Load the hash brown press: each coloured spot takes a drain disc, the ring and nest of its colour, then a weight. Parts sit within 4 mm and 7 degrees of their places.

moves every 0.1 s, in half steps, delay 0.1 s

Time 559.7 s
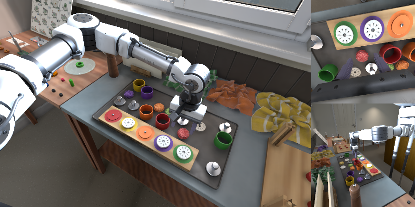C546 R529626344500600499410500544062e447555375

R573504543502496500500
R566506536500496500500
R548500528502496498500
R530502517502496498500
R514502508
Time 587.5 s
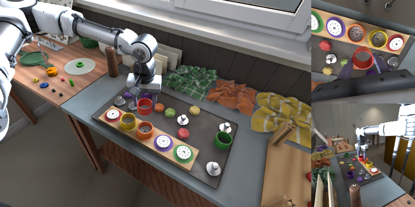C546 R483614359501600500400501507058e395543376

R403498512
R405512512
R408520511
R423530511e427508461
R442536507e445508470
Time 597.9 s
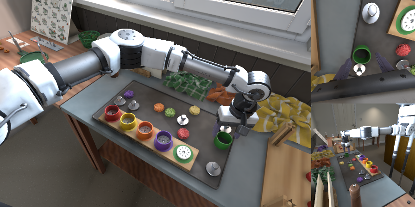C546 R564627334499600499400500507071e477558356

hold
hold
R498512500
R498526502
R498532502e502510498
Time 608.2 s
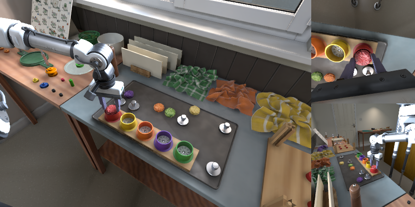C546 R454626363500600500401500516047e365550364

hold
hold
hold
hold
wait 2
R500492502
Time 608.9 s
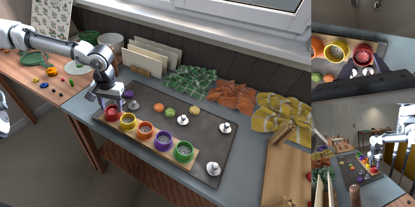C546 R454626363500600500401500516059e366550364

R503484507
R509484525
R517490546e514492510
R523498567e525498516
R528504584e532504520
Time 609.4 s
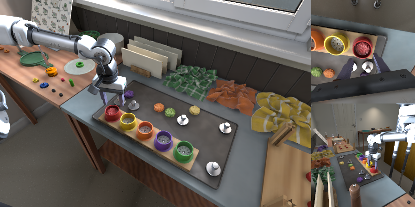C546 R457623370500600500401500516059e367549365

R532510594e539508523
R532512594
R531514588
R527512578
R519512557
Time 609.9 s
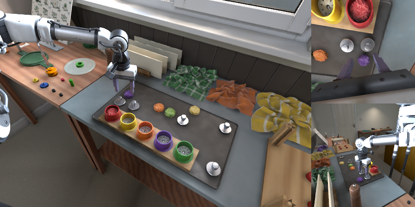C546 R465626395500600499401500516059e379552372

R511510535
R505506515
hold
hold
hold
R500518500e507502503
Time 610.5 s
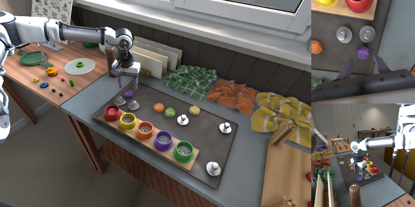C546 R467627399500600500401500516059e381554373

R500536500500500500497
R502544500
R500542500
R500524500
R500510500
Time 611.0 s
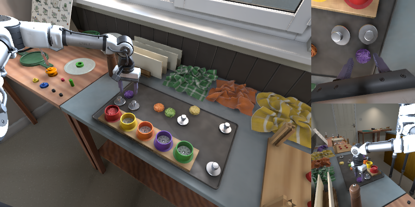C546 R467635399500600500401500515059e382557373

R500502500500500500497
hold
R500500500500500500497
hold
R500500500500500500497
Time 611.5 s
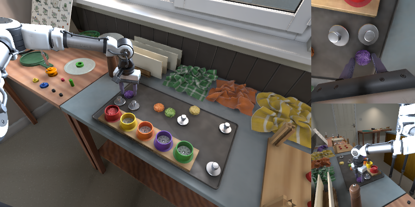C546 R467637399500600500401500516050e382558373

hold
R500500500500500500497
hold
R502498500
R502484498500500500496
R505468493500500500509
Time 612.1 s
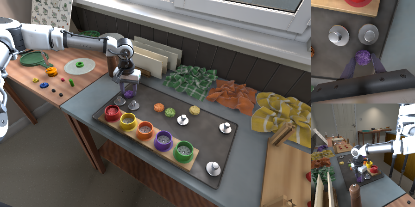C546 R467636399500600500401500516047e382558373

R514454475
R526450454
R540452431e522470508
R551458415e535470512
R555466406
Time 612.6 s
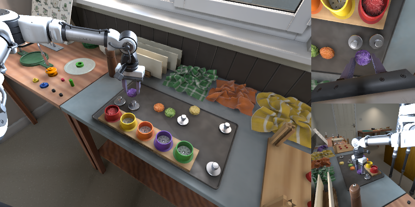C546 R475624386500600500401500516047e386551375

R557476402
R559482401500500500500
R559490401e566492516
R559494401
R557498404
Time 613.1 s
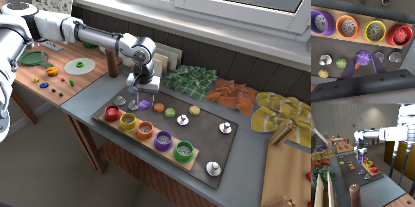C546 R490620360500600500401500516047e402549379

R557500402
R557502404e593504505
R554502410e593498499
R546504422
R532506443
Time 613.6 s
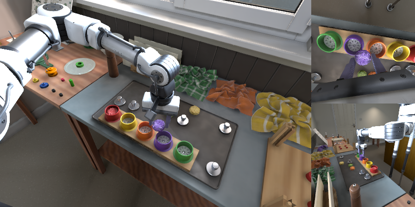C546 R503620338500600500401500516047e422550380

R522502465
R509502484
R503500493
hold
hold
R500506500
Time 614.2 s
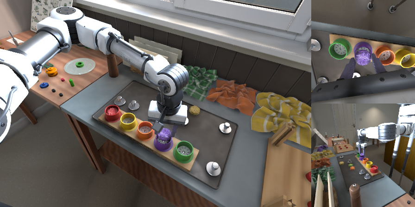C546 R507620331500600500401500516047e431551379

R500514500
R500522500
R500522502
R498518502
R498512500500500500512
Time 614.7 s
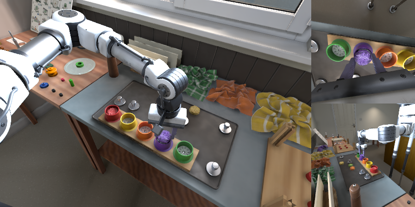C546 R507624331500600500401500516047e431553379

R500506500
hold
hold
hold
hold
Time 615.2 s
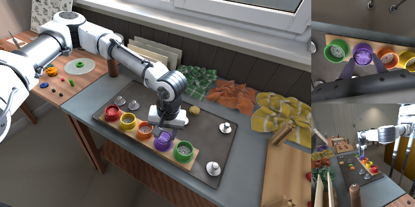C546 R507626332500600500401500516059e431554379

hold
hold
R508478509
R518458519e502474500
R534458538e506472499
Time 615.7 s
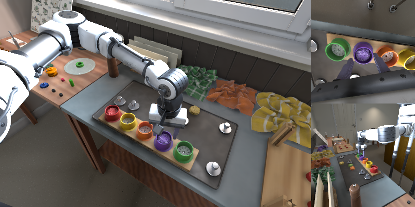C546 R509622333500600500401500515059e431552379

R547476556
R560492572
R568502579
R571510582e541506490
R571516582502500500500e543508490
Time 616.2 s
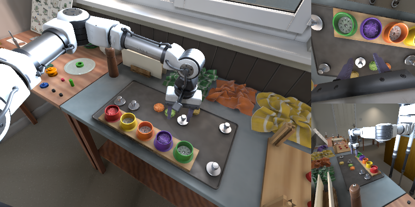C546 R522619349500600499401500516059e435552378

R569520583e549516489
R568524581e552516486
R563528576e555518481
R557524566
R542520549
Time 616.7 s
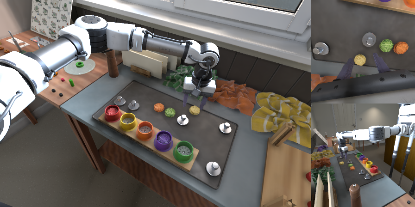C546 R541625371500600499401500515059e451556373

R526516530
R513510514
hold
hold
hold
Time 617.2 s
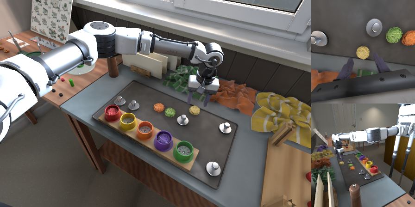C546 R544627375500600500401500516059e454558372

R500518500
R500536500500500500497
R500544500
R500538500
R500524500e502508498
